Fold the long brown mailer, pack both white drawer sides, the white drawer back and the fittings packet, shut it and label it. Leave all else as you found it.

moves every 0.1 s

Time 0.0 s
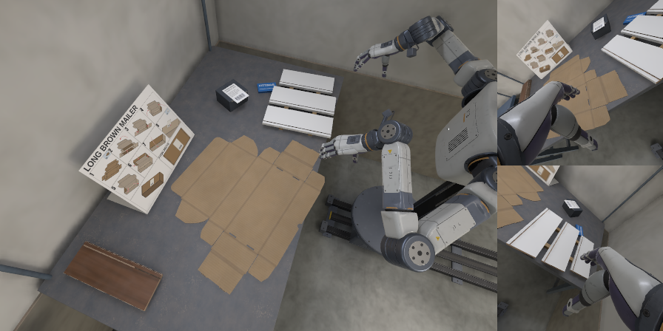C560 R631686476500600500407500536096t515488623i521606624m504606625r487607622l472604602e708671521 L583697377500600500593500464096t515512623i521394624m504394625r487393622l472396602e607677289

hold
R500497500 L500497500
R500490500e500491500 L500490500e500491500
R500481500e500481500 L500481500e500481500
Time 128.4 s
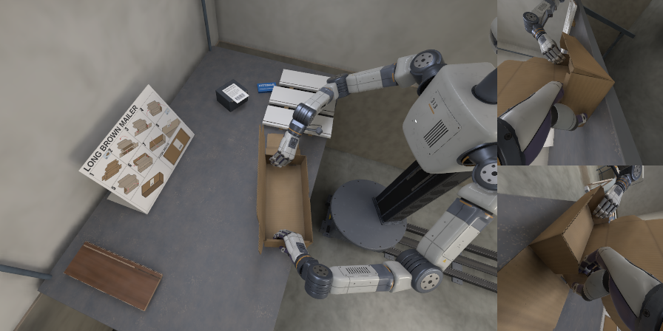C560 R532733394448585503495501400014t515533624i521561625m504561625r488561622l473563609e605709479 L532738306448584516489512401012t515460624i521433625m504434625r487434621l472434609e629709281

Rt500505500i500496500m500496500r500494500l500495500
Rt500505500i500495500m500496500r500494500l500495500
Rt500504500m500496500r500494500l500495500
Rt500504500i500495500m500496500r500494500l500495500
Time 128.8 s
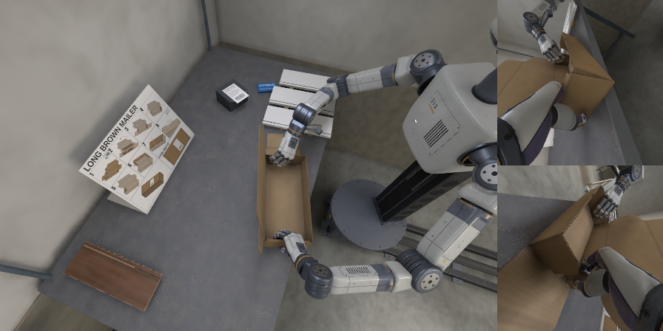C560 R532733394448585503495501400003t515538624i521556625m504556625r488553622l473557609e605709479 L532738306449584516489512401012t515460624i521433625m504434625r487434621l472434609e629709281

Rt500505500i500495500m500496500l500495500
Rt500500499i500495500m500496500
Rt500502499i500498499m500498500l500497500
Rt501514495i500493497m500498499r500497499l500497500
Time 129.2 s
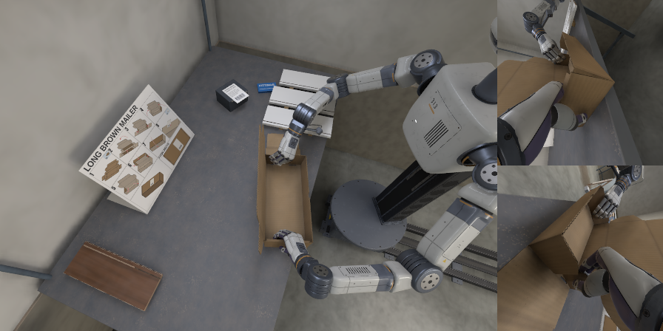C560 R532733394448585503495501400001t515537625i521553626m504553625r488551622l473553609e605709479 L532738306449584516489512401012t515460624i521433625m504434625r487434621l472434609e629709281

Rt503527489i499489495m500496497r500496498
Rt504534484i499484493m500494496r501495498
Rt504532484i498483492m501493496r501494497
Rm501493496
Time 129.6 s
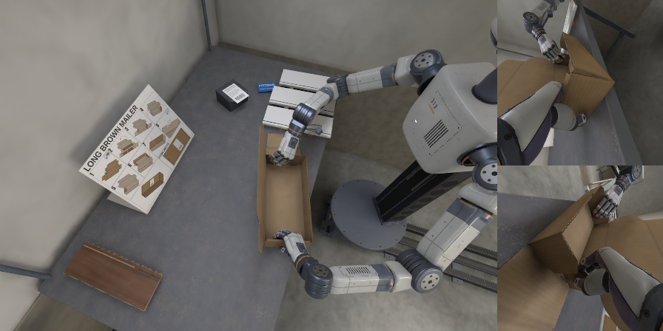C560 R532733394447585503495501400000t517541624i525553626m504552624r487550622l473551609e605709479 L532738306448584516489512401012t515460624i521433625m504434625r487434621l472434609e629709281

R501501500
R502503500500500502500t502531484i494483492m500494497
R504505499500500504500
R506507499500500504500
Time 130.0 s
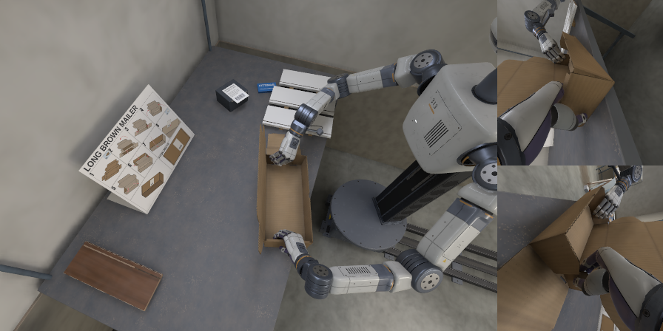C560 R532733394444583503495500400000t515541624i521554626m504553624r487551622l472551609e606710479 L532738306449584516489512401012t515460624i521433625m504434625r487434621l472434609e629709281

R507508499500500504500
R507510499500500504500
R507511499501500504500
R505510499
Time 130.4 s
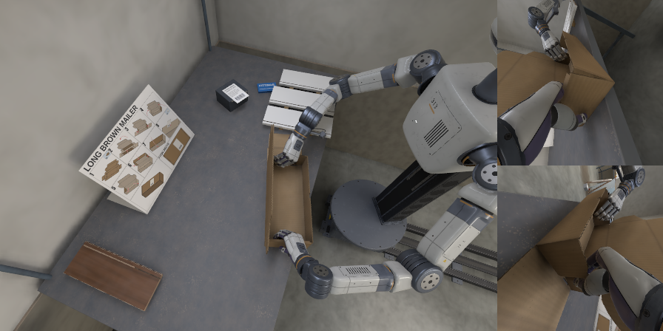C560 R535735394439579503495500400000t515542624i520554626m504553624r487550621l472551609e609712481 L532738306448584516489512401011t515460624i521433625m504434625r487434621l472434609e629709281

hold
R501505500500500500500
Lr501501499
hold
hold
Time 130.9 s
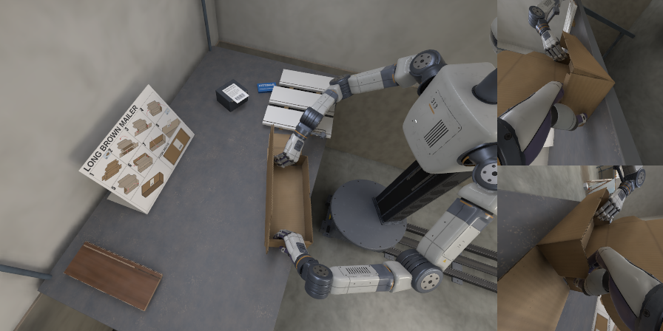C560 R535735394438578503495500400000t515542624i520554626m504553624r487550621l472551609e610713481 L532738306448584516489512401011t515460624i521433625m504434625r488434621l472434609e629709281

L499504500
L499507500500501500500r500499500
L499510500
L499513501500501500500t500496499i500502500
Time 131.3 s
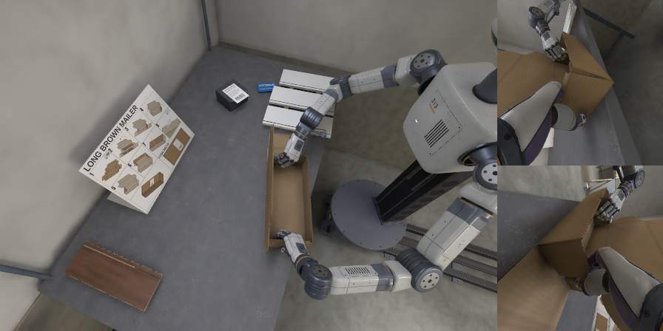C560 R535735394438578503495500400000t515542624i520554626m504553624r487550622l472551609e610713481 L532738306449584517488512401010t515460624i521434625m504435625r488434621l472434609e629709281

L499517501500501500500t501495498
L499519500500502500500t501493498m500501500
L499519500
R499505499t504529485i500481491 Lt502493498
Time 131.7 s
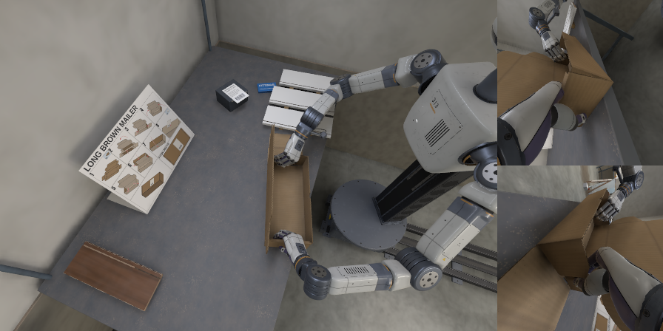C560 R535735394438578503495500400000t515542624i520554626m504553624r487550622l472551609e610713481 L532739306450585517487512402009t514460624i521435625m504435625r488434621l472434609e628708282

hold
L499518500
hold
L499516500t502490496i500502499m500502499
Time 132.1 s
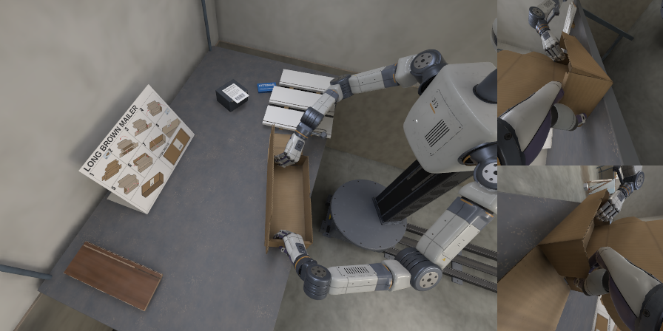C560 R535735394438578503495500400000t514542624i516554625m504553624r487550622l472551609e610713481 L532739306450585517487512402009t514459624i521435625m504435625r488433621l472434609e628708282

L499508500t504481492i499508498m500505498r500501500
L499499500t505471486i499513496m500507497r500502500l500501500
L499497501t505472486
Lt505471485m500506498r500502500
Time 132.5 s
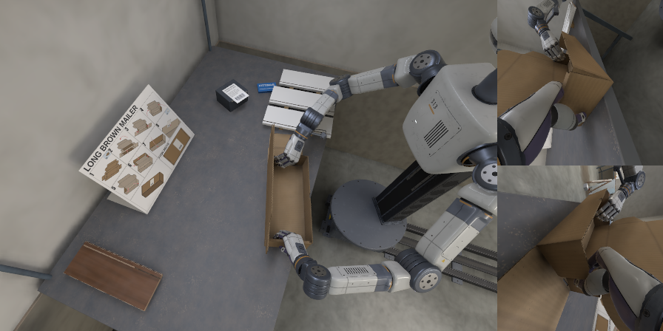C560 R535735393438579503495500400000t514542624i516554625m504553624r487549621l472551609e610713481 L532738306450585516487511401004t514457623i521438624m504438624r488435621l472435609e628708281

Ri503480491r501496498 Li500511496r500502500l500501500
Lr500502500
Lr500503499
hold
Lt504472485l500501500
Lr500502500
Rt502522490i499485494m500495498r501497499
Rt501508497i499495498m500498499r500499500
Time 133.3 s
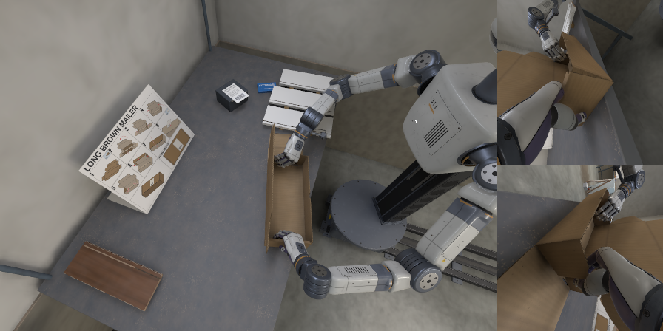C560 R535735394438578503495500400000t515541624i522555626m504552624r488550621l472551609e610713481 L532738306450585516487511401004t514457623i521439624m504438624r488437621l472435609e628708281

Rt500499500i500501500m500501500r500501500l500501500
Rt500497500i500503500m500503500r500504500l500504500 Lr500503499
Rt500496500i500505500m500505500r500504500l500505500 Lt503472485l501501500
Rt500485500i500514499m500513500r500518501l500516500 L500500500501501501500t503475488i499509497r500502499
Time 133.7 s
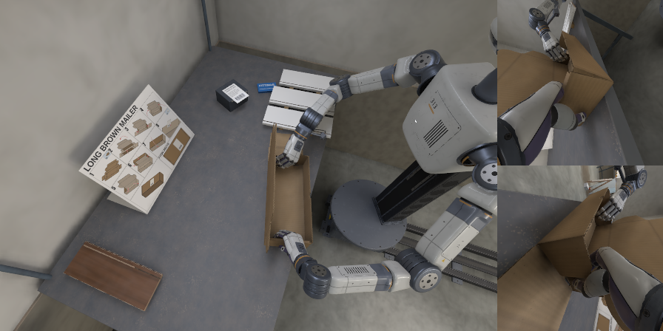C560 R535736394439579504495500400005t515537624i522559626m504556624r488554622l473555609e610713481 L531738306449585517487511402004t514457623i521439624m504438624r488437621l473435609e628709281

Rt500485500i499512499m500513501r500515500 Lt502479491i499506498m500504499r500502500
Rt500490500i500508500l500510500 Lt503476489i499508497m500505498l500501500
Rr500504499l500507500 Lt503473486i499510496m500506497r500503499
Rr500502500l500504500 L500500500t504472485i500511496m501507497r501504499
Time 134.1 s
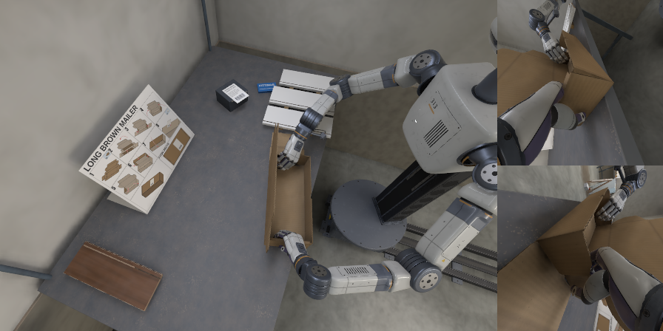C560 R535736394439579504495500400029t515525624i521569626m504568625r488568621l472569609e610713481 L531738306449584517486511402004t513457623i520438624m504438624r487437621l473435609e628709281

R501498500500500498500i500499500 Lt504471485i500512496m501508497l500502500
R504489500499501492500
R508481501499501485500 Lr500504499
R513479500499501481500
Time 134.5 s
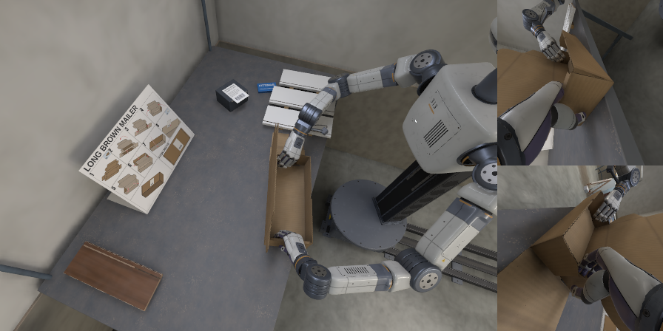C560 R538731394451587503494500400028t515525624i521568626m504568625r488569622l472571609e607710480 L531738306449584517486511402004t514457623i521438624m505438625r488437621l472435609e628709281

R518483500499500480500
R521488499499501480500
R522492499499501480500
R518500499499501480500
